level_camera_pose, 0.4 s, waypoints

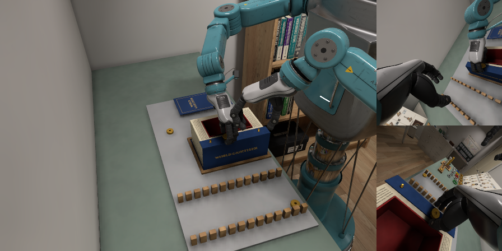R 86 620 698, 0 100 0, 27 0 -96, 36, tips 15 21 124, 24 72 125, 6 72 126. L 133 437 527, 0 100 0, 99 0 -16, 46, tips 15 -16 124, 24 -77 125, 7 -77 125. Base. Camera 748, -3 64 77, 100 5 0
R522655424500600500527500404036t500500500i500500500m500500500 L533609382500600500599500484046t500500500i500500500m500500500 B500500500

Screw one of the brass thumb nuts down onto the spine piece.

R522655424500600500573500432035t501502500i500499500m500499500
